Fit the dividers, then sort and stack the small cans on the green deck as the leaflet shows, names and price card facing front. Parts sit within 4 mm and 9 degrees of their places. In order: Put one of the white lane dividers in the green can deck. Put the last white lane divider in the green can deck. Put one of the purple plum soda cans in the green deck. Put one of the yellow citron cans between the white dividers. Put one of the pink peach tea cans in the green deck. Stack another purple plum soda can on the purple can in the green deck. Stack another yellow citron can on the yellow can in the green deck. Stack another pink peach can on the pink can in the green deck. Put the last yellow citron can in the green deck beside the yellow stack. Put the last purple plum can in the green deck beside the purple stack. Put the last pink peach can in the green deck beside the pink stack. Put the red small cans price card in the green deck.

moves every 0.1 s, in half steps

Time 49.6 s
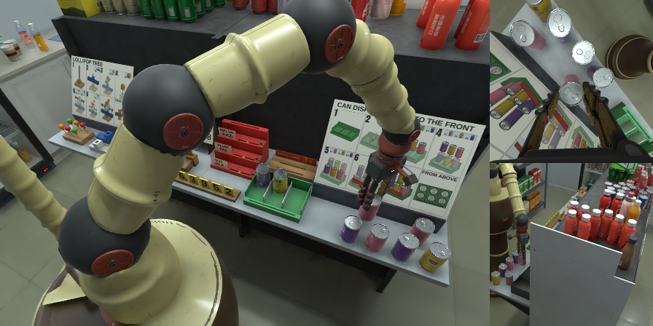C544 R587678387500600500410500457050e519536349

R457436523500542500500
R440464532498558502500
R431482539500570502500
R425494540500576502500
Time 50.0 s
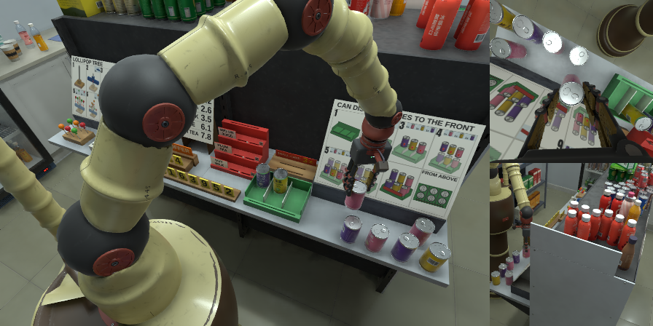C544 R575670394500600500400500502050e511528352

R423494540500576500500
R423494538500576500500
R425494536500576502500
R427496536502576502500
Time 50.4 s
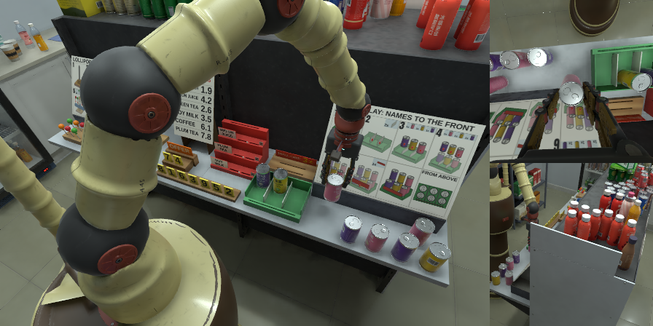C544 R559670402500600500416500554050e503524356

R427498538500576502500
R427496538500576502500
R427496538500576500500
R431500535502572500500
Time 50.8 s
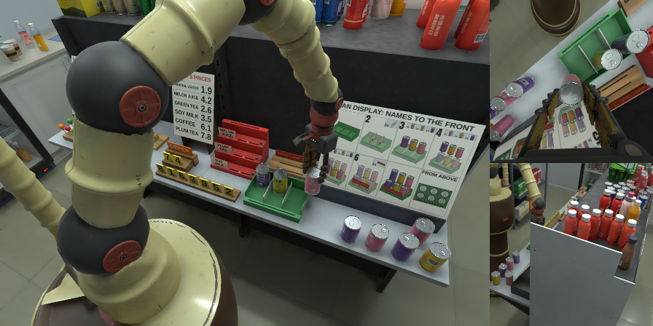C544 R544670411500600499456501590050e495521361

R436510530502564502500
R455530525502548502500
R474550516500532502500
R491552509500516502500
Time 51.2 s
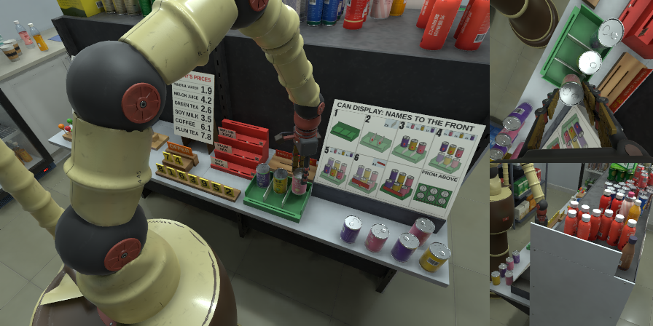C544 R535678416500600499486500599050e492525366

R499538504
R500516498
hold
hold
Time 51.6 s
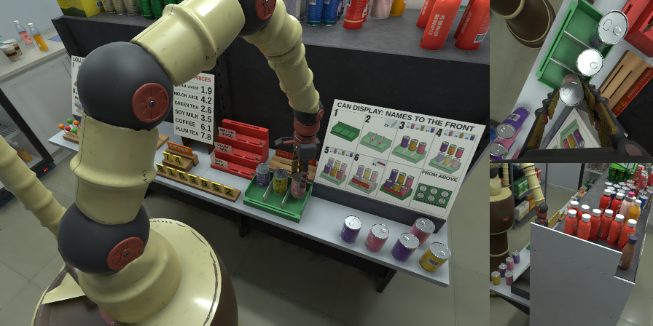C544 R536682416499600500487500599050e494528368

hold
hold
hold
R504496497
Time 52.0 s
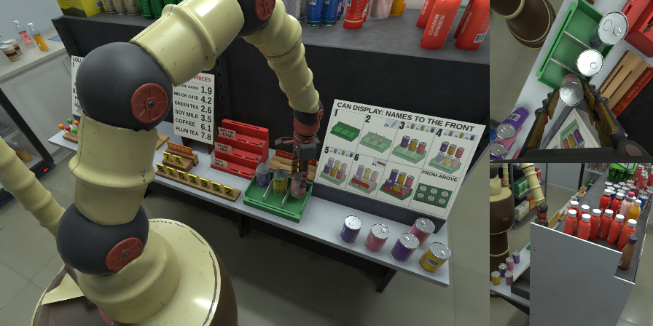C544 R536682416499600500486500599050e494528368

R503496495
hold
hold
hold
hold
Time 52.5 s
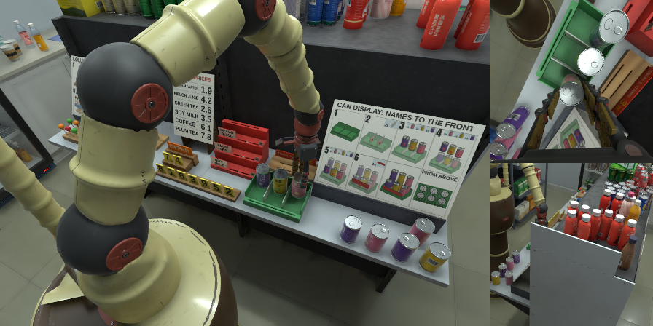C544 R536682416499600500486500599050e494528368

R502500498
R502504498500498498500
R501506496
R499504496
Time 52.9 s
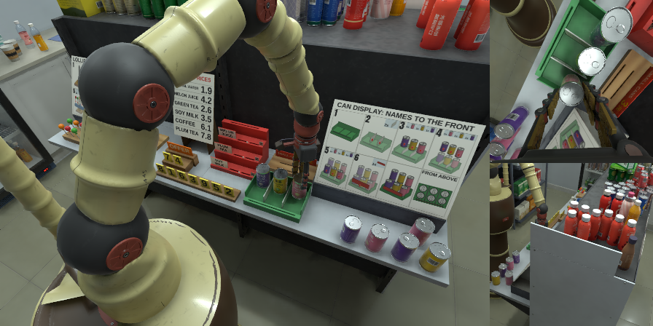C544 R536684416500600500486500599050e494529369

R499504496
R500506498500500500515
R500504498500500500513
hold
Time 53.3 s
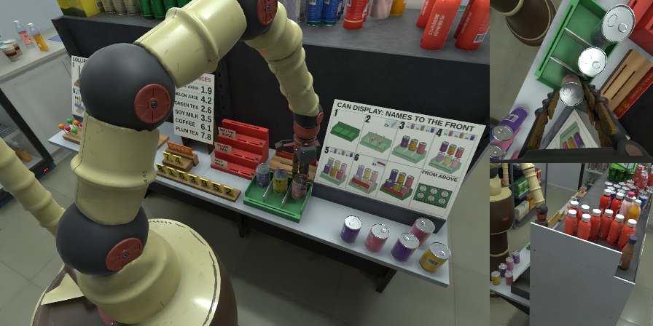C544 R536685416500600500486500599050e495530369

hold
hold
Re507500507
hold
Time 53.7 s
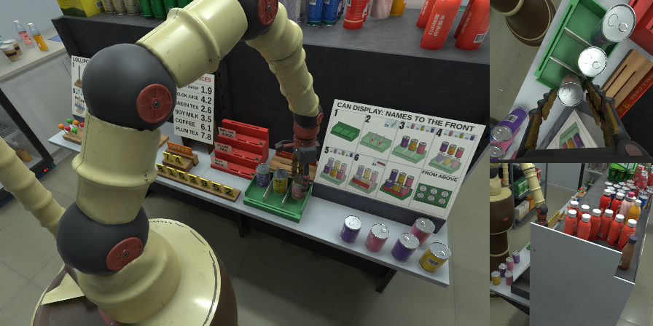C544 R536685416500600500486500599066e495531370

hold
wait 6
R499496496
R499496494
hold
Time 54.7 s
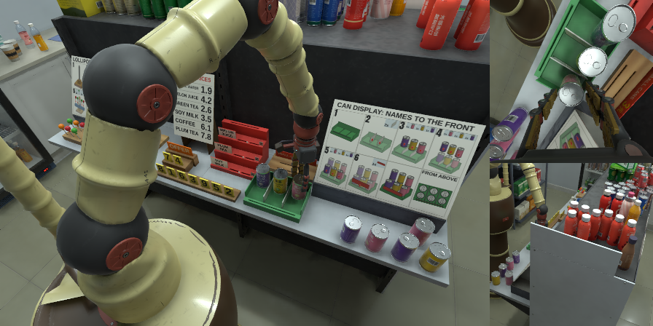C544 R536685416500600500486501599064e495530370

R499496496
hold
hold
R500482498
R500466498
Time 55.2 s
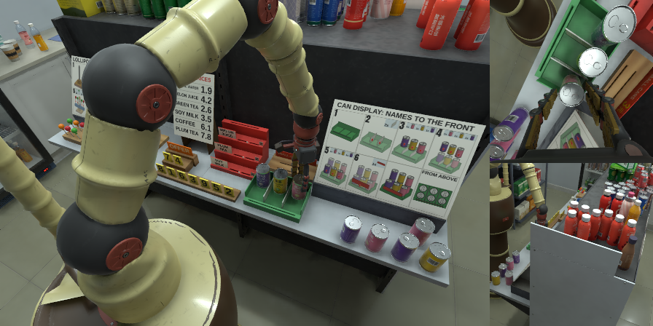C544 R536684416500600499486501599064e495530369

R503452493502496500500
R508450487500492500500
R526460474500480500500
R544480461500464500500
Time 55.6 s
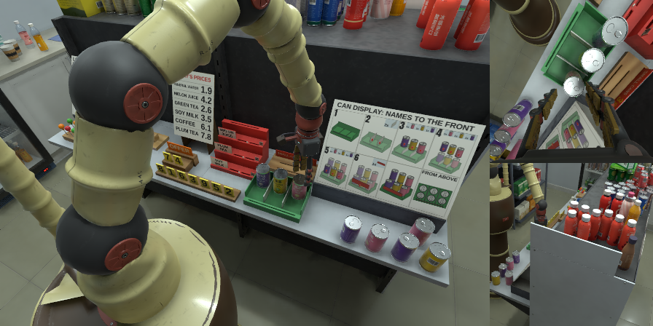C544 R538675414501600500479500598064e493524365

R564494443498448502500
R577498433498438500500
R584498426500432500500
R583496424500428500500
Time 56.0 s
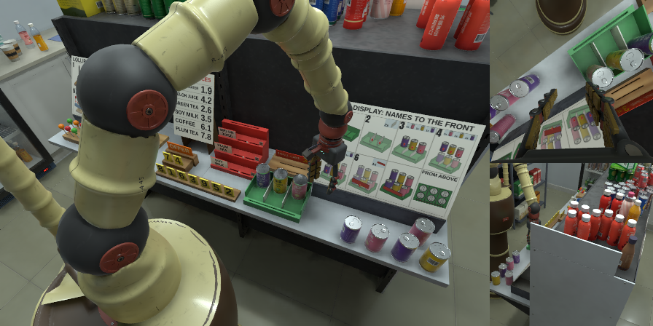C544 R551675403500600500446500584064e501525358

R585494424500428498500
R585496424500428498500
R585496424498428498500
R583498424498428498500
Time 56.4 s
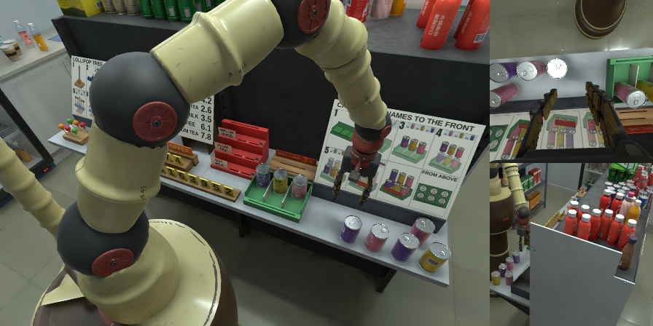C544 R569675388499600501411499546064e511527349

R583496424500428498500
R583496424500428498500
R583494424500428498500
R582498426498428498500
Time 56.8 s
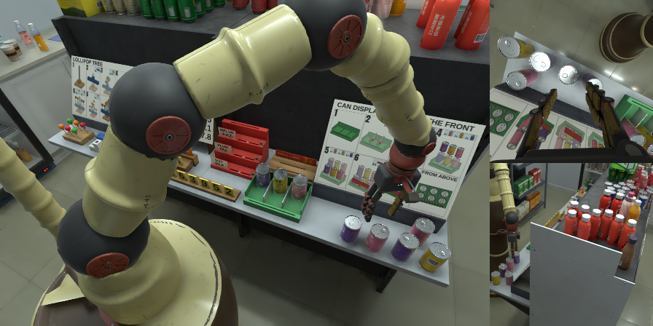C544 R590675370499600501401499489064e520532340

R578498431498432498500
R569496439500440498500
R551504451500454498500
R533514466499468496500
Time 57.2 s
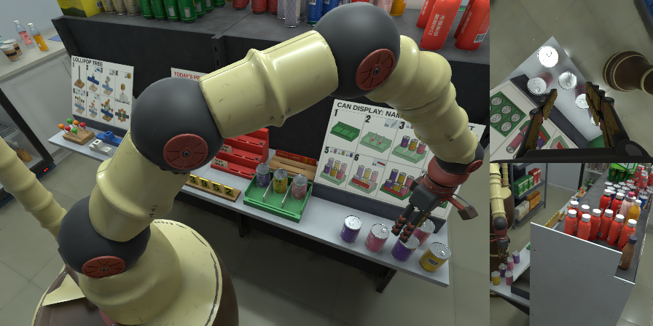C544 R604675358499600501413499451064e527538333

R514526484500482498500
R505526495500494498500
R498518500
hold
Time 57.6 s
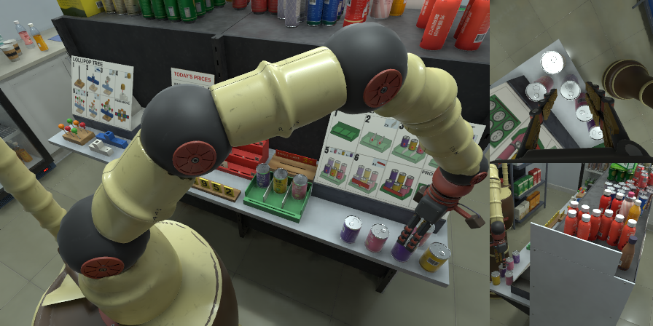C544 R607681355499600500419500441064e530543332

hold
R496496499
hold
hold
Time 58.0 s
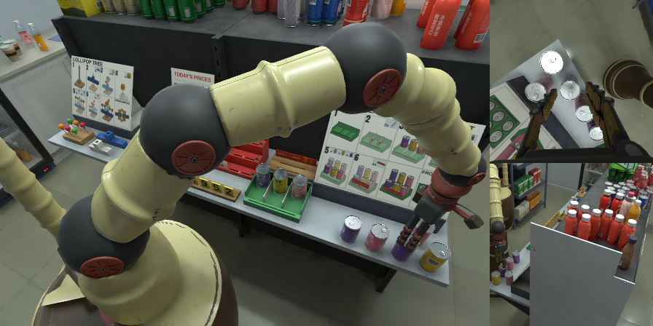C544 R607681355500600500419500442064e530542332

R496496503
R494496503
R494496503
hold
